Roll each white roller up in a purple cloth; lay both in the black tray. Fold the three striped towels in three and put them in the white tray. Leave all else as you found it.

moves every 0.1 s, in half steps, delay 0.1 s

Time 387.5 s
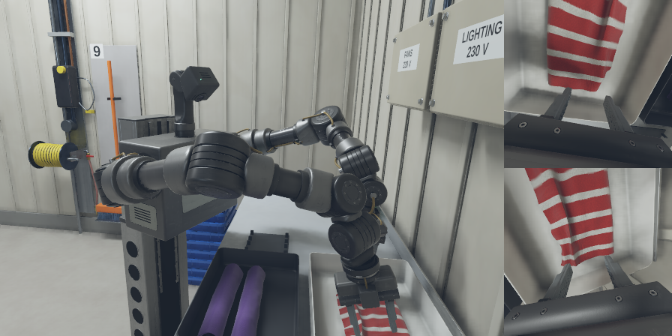C515 R564618387526597496595474485060e486533387 L573618450493600500401493515060e562529508

R492454502502500512500 L498456502500500490500
R492460502502500510500 L496460502500500492500
R494468500502500508500 L496468500500500494500
R496478500502500506500 L498478500500500496500
R498488500 L500486500
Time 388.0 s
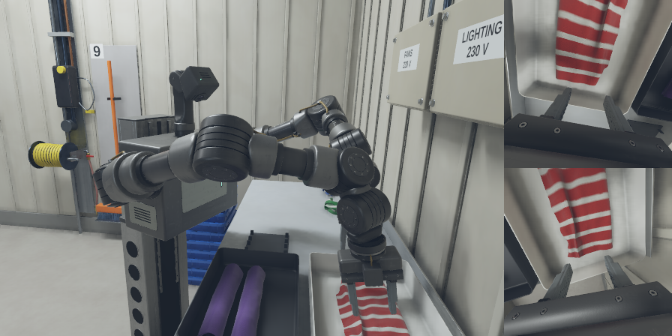C515 R562608388518598498597482485060e488528392 L573609450500600500401500515060e560522509

hold
R500498500
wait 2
R488492508500502502476 L496494508498504500476
R473486517502506504500 L491486516498508500500
R459478525502512504500 L489478522500512500500
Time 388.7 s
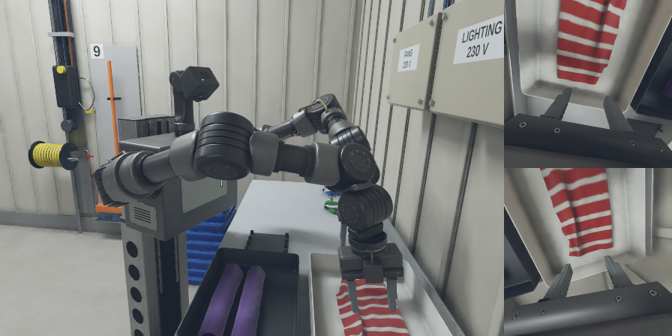C515 R560607388516599498597483484060e486526392 L572607451500600500401500516060e560521512

R451474528502514504500e471468485 L485474526500514500500
R445472530504514506500 L485472528500516500500e497468528
R443472532504516508500 L485472529500516500500
R441470536504516508500 L485470531500516500500
R439468538504518508500 L483468533500518500500
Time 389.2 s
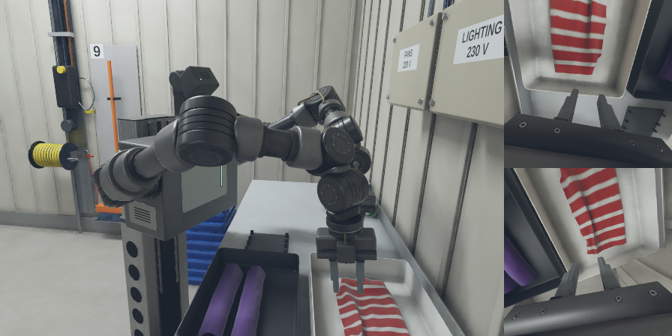C515 R547601396512599498595488471036e478518387 L569601458500600500404500529036e560514519

R437468538504518508500 L483468533502518500500
R437468538504518508500e468462499 L481466533502518500500
R439468536504518508500e466454507 L483468531500516500500
R441470536502516508500 L485470531500516500500
R445472534502516508500 L485474529500516500500
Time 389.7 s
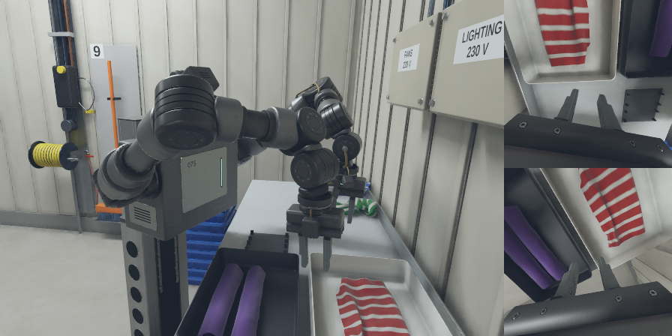C515 R532593405506600499590495456036e469509386 L564593466501600500410501543036e559507528

R449474530502514508500e474470505 L487474526500514500500
R457478525502512506500e476466511 L487478522500512502500
R465482521502510506500e480472509 L489482518502510502500
R480490513 L494490512
L498496504500502500500
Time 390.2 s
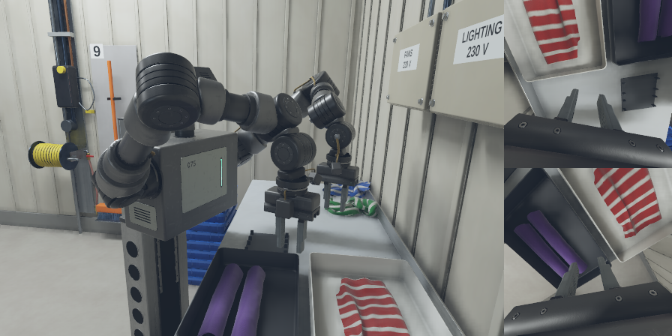C515 R520587412500600499585499447036e464503388 L561587472500600500415500553036e558503534

hold
hold
hold
B500500498
L500500500 B500500491
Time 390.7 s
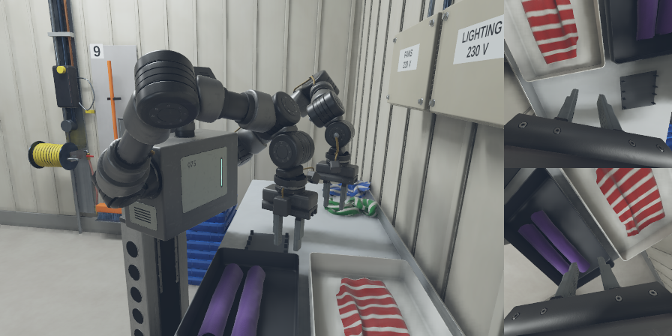C515 R520587412500600500585500447036e464503388 L561587472500600500416500553036e558503534

R498500500 B500500481
B500500470
B500500461
B500500452
R498500498 L498500498 B500500444
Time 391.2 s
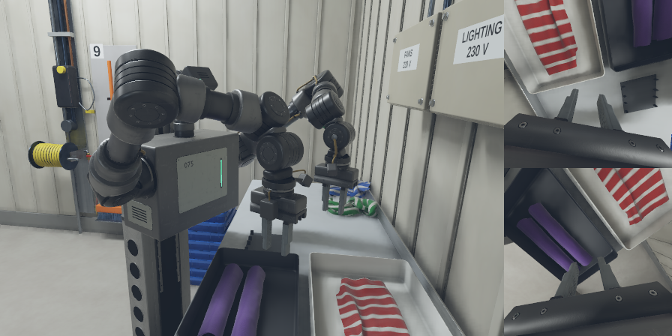C515 R510587404500600500579500439036e449503385 L557587460500600500421500562036e560503519

B500500437
B500500431
L498498498 B500500425
R496498500500502500500 B500500422
B500500419
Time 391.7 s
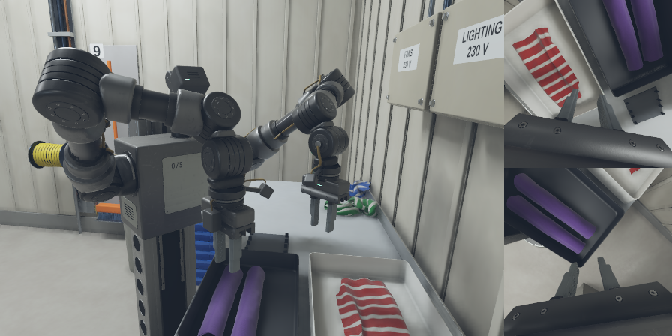C515 R481587389500600500561500421036e416503386 L540587431500600500439500579036e558503487

B500500418
B500500419
B500500420
B500500422
B500500427
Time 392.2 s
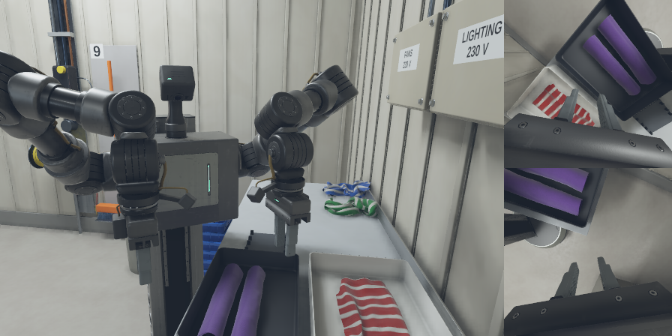C515 R443587381500600500534500406036e380503398 L512587404500600500465500594036e546503451

B500500432
B500500438
R502500500 L502500502 B500500445
R502500500 B500500454
B500500463
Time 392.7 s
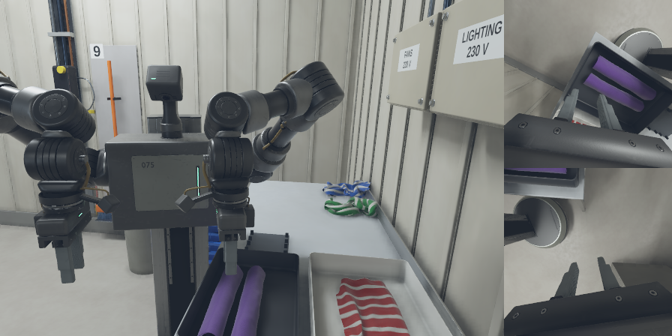C515 R413587383500600500511500401036e357503413 L486587389500600500488500599036e531503429

B500500472
R504500500 B500500482
R504500500500498500500 L504500502
B496500499
L504500500 B488500501
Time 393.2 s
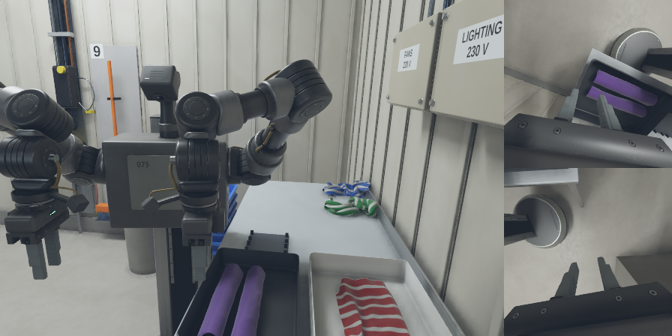C515 R404587385500600500504500400036e352503418 L477587386500600500496500600036e526503424

B478500501
B468500500
B459500500
B452500500
B445500501
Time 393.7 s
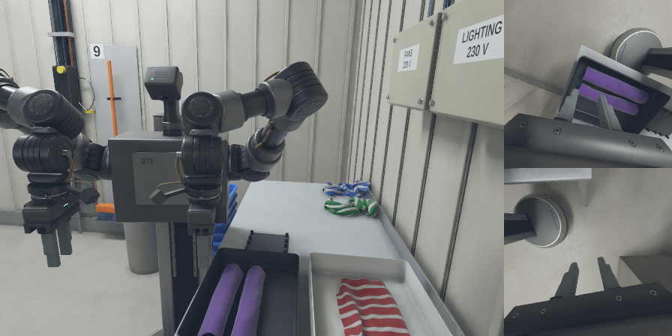C515 R404587401500600500505500400036e351503436 L476587402500600500496500600036e525503442

B439500501
B436500501
B432500500
B431500500
B431500501
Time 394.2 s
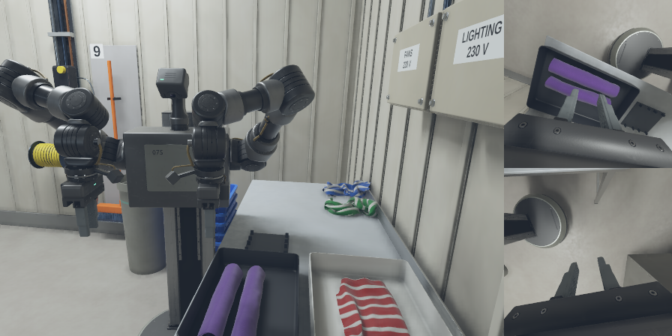C515 R403587435500600500505500400036e350503471 L475587436500600500495500600036e524503477

B431500501
B435500500
B439500500
B443500501
B451500501
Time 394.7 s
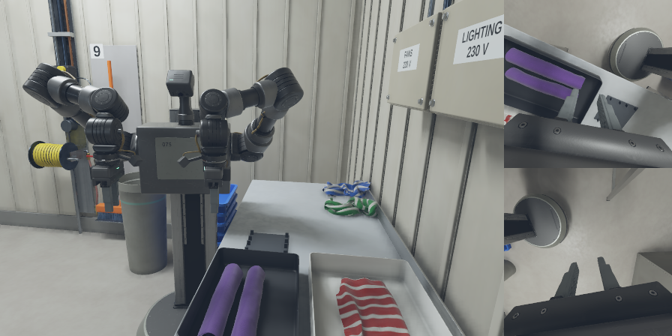C515 R401587470500600500505500400036e349503505 L474587471500600500495500600036e523503511

B458500500
B467500500
B476500500
B485500500
B495500501
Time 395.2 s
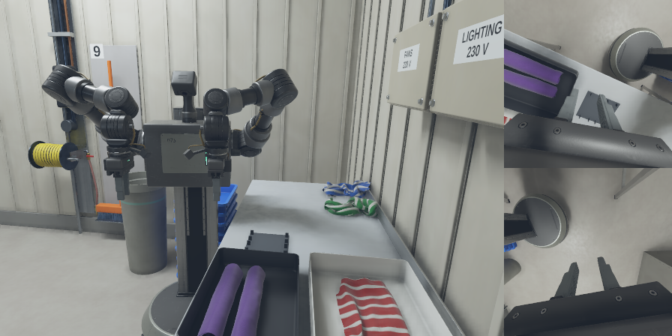C515 R401586489500600500505500400036e348503521 L473587490500600500495500600036e522503528

B500500505
B501500512
B500500520
B500500528
R504498502 L504498504 B500500535
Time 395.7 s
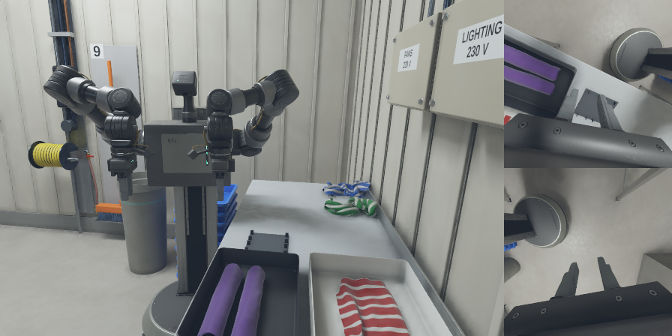C515 R406587487500600500509500400036e353503516 L478587492500600500491500600036e527503533

B500500542
B500500548
R502500500 B500500555
B500500560
B500500565
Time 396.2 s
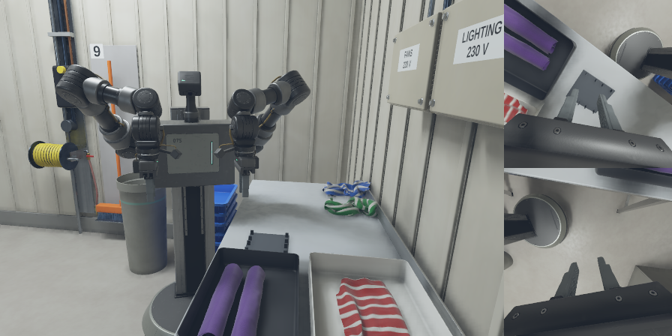C515 R429587485500600500527500404036e373503503 L499587502500600500474500596036e540503552

L502500502 B500500570
B500500575
B500500579
R502498502 B500500580
B500500582
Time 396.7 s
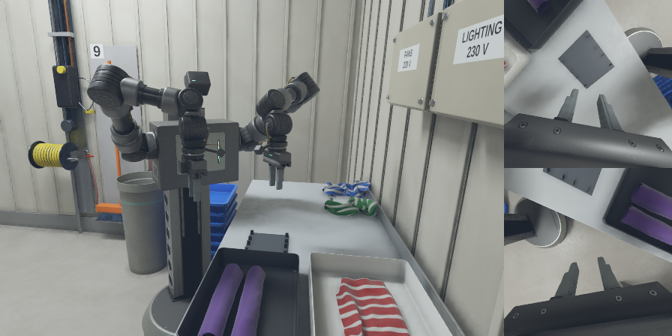C515 R464587489500600500552500414036e406503491 L527587524500600500448500586036e553503585

B500500584
B500500584
B500500584
B500500584
B500500582
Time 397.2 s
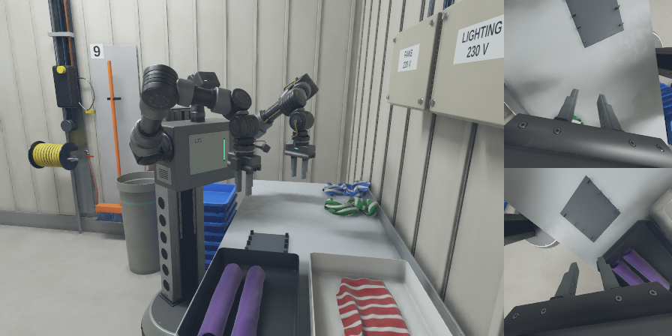C515 R501587505500600500576500435036e445503489 L550587558500600500424500565036e556503624

B500500581
B500500578
B500500574
B500500570
B500500565
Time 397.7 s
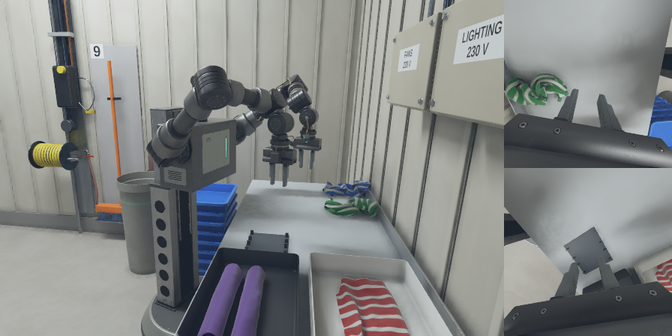C515 R529587529500600500591500459036e480503498 L561587595500600500409500541036e548503659

B500500559
R498500498 B500500554
B500500548
B500500541
B500500535
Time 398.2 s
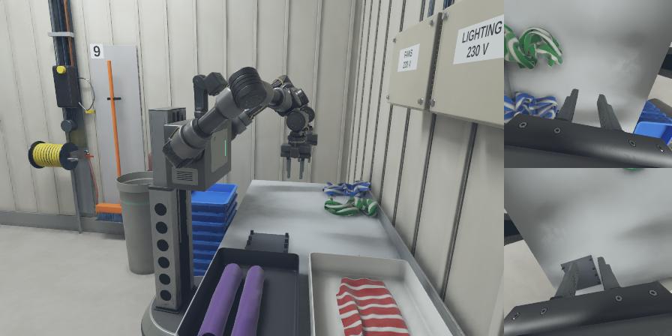C515 R544587551500600500598500479036e501503509 L562587621500600500402500521036e537503680

L500498498 B500500527
R498500498 L500498496 B500500519
B500500512
L498500496
R500500498
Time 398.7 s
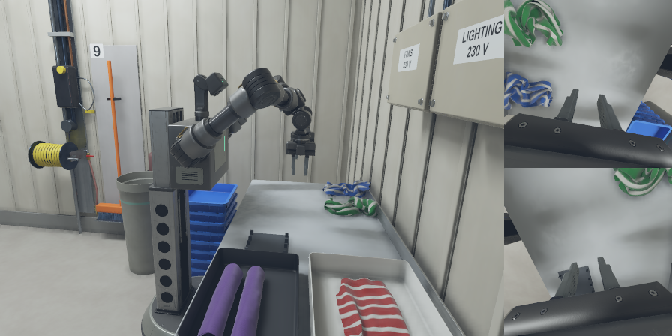C515 R548587560500600500599500487036e508503514 L561587631500600500401500513036e532503686

hold
hold
hold
L504502498500502500495
L510506492500506500500
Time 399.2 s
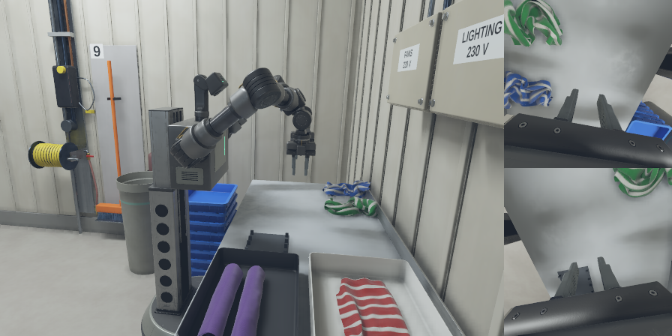C515 R548587559500600500599500487036e508503514 L561587631500600500401500514034e533503686

L518514487500510500500
L525520481500514500500
L533526475500520500500
L539530473500522500500
L545534468500526498500
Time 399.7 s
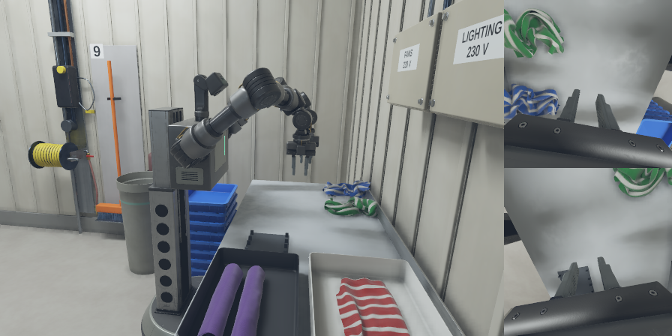C515 R548587559500600500599500487036e507503514 L568592626499600500404500528031e536507678

L547538466500528498500
L551540464500530498500
L551542464500530500500
L551544464500530500500
L549546464500530498500
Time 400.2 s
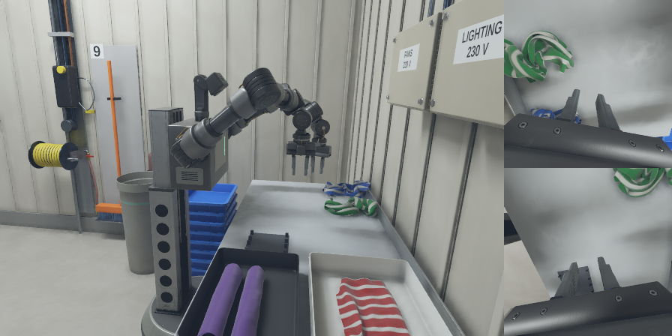C515 R548587559500600500599500487036e507503514 L581603617499600500414499552031e541516663

L547546466500528498500
L543546469500526498500
L537544471498522500500e514556454
L531542477498520500500e513556462
L523542485500514498500e513554472
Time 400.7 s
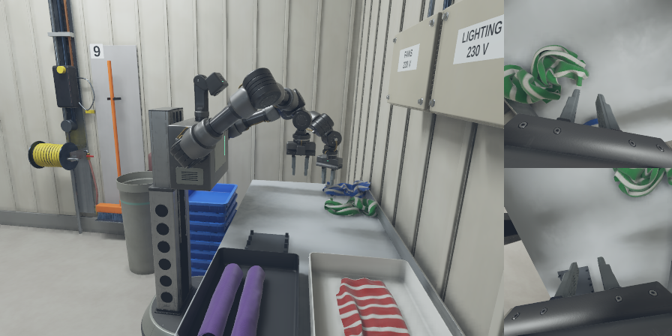C515 R548587559500600500599500487036e507503514 L591614609499600500428500569031e544529650

L516538489500510498500e511548480
L508536492500506498500e508536488
L504536496500504500500
L502538500500504500500
L500538500
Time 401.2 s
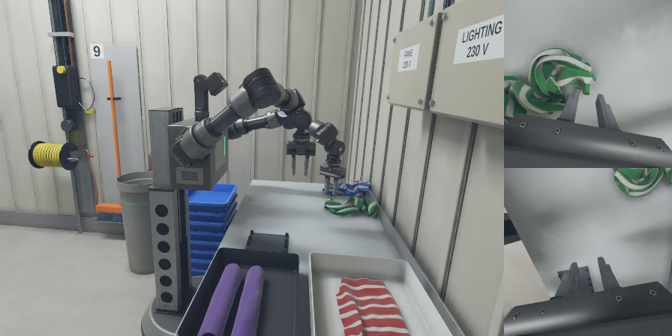C515 R548587559500600500599500487036e507503514 L594624607499600500432500574031e546538646

L500538500
L500536498500502500500
L502532498
L500526498e506528502
L500520500
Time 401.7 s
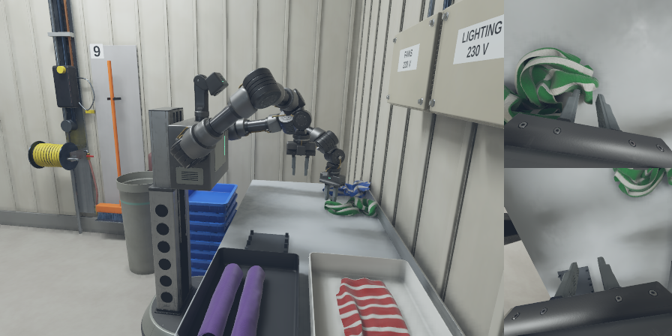C515 R548587559500600500599500487036e507503514 L594633607499600500433500575031e547545646

L500514500500502498500
L500508500
L500502500500500500500
hold
hold
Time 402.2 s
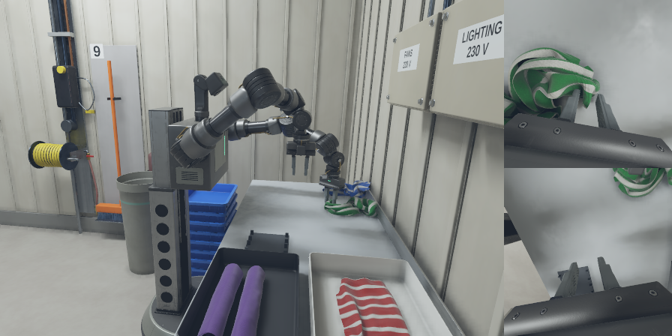C515 R548587559500600500599500487036e507503514 L594635607500600500434500575031e548546646

hold
L500500500500500500469
hold
hold
hold
hold
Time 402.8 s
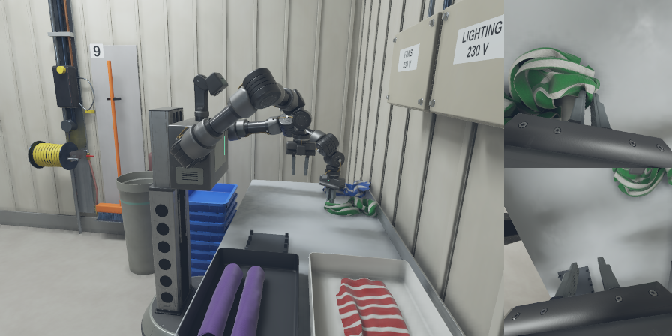C515 R548587559500600500599500487036e507503514 L594635607500600500434500575003e547547646

hold
hold
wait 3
R502504504500502500500 L498492502
R506508508 L498484504500498500500
R510510512500504500500 L498472506500496500500
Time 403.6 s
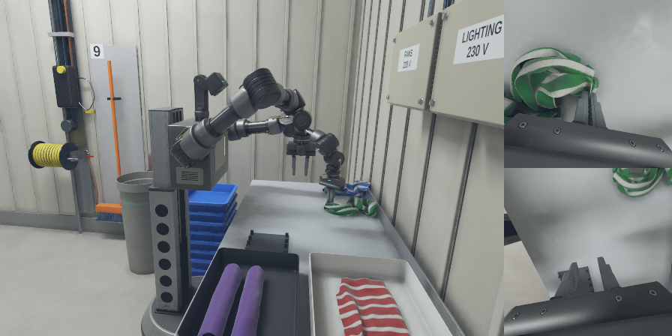C515 R549588560500600500599500486036e508504514 L594633607500600500433500575003e548545646

R512510512500506500500 L498466508500494500500
R512512514500506500500 L498458508500494500500
R512514514500506500500 L496454510500494500500
R513516516500506500500 L494458510500492500500
R515518517500508500500 L496462512500490500500
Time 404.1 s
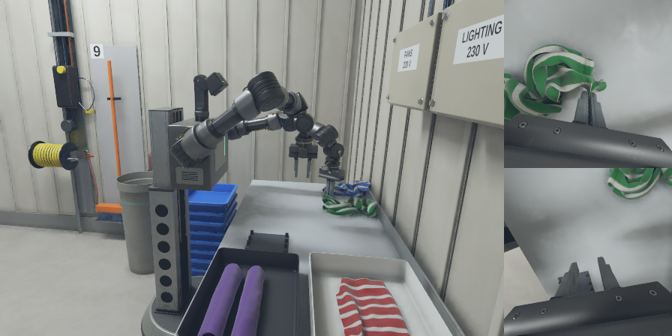C515 R552591564500600500598500481036e512506518 L593623610500600500429500571003e547538650

R517518519500508498500 L494468514500490502500
R515518519500508498500 L491472520500490500500
R515516519500508500500 L489474526500486500500
R515518519500508500500 L487474530500484500500
R517520521500508500500 L485474535500482502500
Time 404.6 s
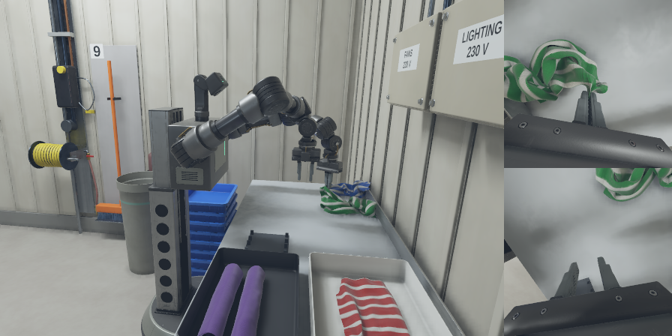C515 R556596568500600500596500473036e516510523 L591616615500600500422500562003e547533658

R517518519500508500500 L483476539500482502500
R517518519500508500500 L481476541500480500500e496468554
R515518519500508500500 L481476541500478500500e492464552
R515516519500506498500 L479478541500478500500e492470550
R513516516500506498500 L481480541500480502500
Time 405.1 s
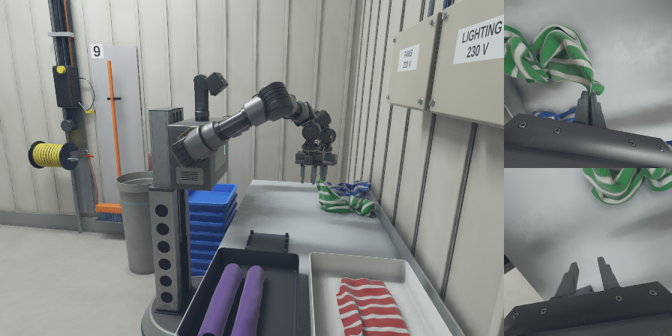C515 R561600573500600500594500467036e520514528 L586610625500600500412501547003e546525671

R513516516500506500500 L483482539500482502500
R514516514500506500500 L485484535500484500500e491480540
R514514514500506500500 L485486531500486500500e489478532
R512512512500506500500 L487488526500488500500e489480526
R510510510500506500500 L491492520500490502500
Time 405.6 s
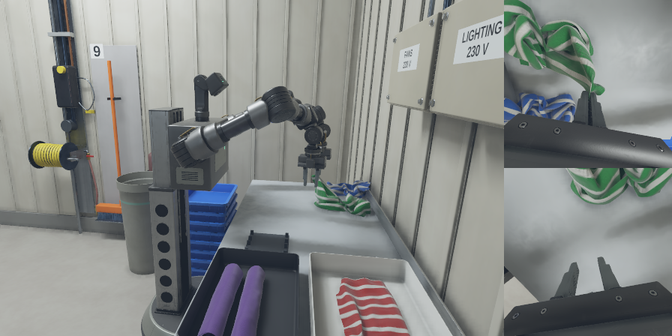C515 R564604577500600500592500462036e523517533 L582606634500600500406500535003e544521681

R508510510 L494494512500494502500
hold
hold
hold
hold
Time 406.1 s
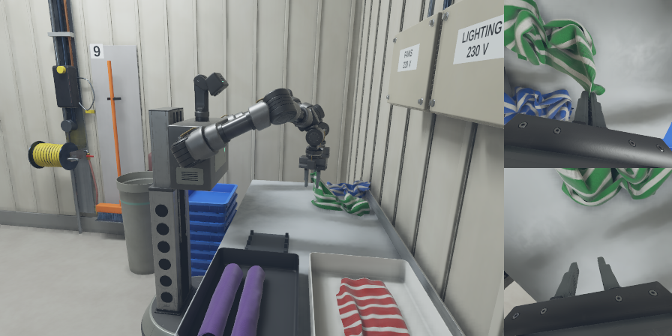C515 R565605578500600500592500461036e524518535 L581605635499600500405500532003e543520682

hold
R502502508500506500503 L506500502500498498500
R504506514500510500500 L510500502500498496500
R503510518500512500500 L514498504500500494500
R501510522500514500500 L516498505
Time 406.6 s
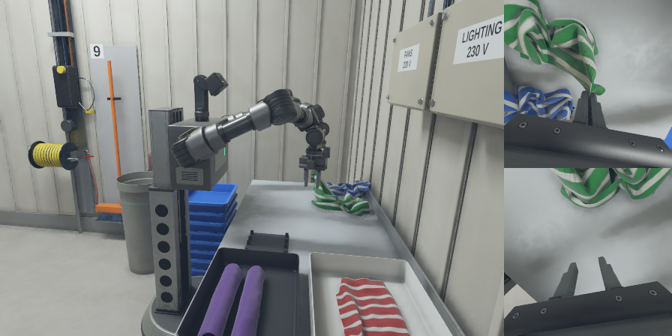C515 R566607581500600500590500456039e525520537 L583605636502600500405502532003e544520683

R503510524500516500500 L518498505498500494500
R505512526500518498500 L518498505498500494500
R505514528500520498500 L520498507498500494500
R505514530500520500500 L520498507500500494500
R505514530500520500500e507512528 L522498507500500492500
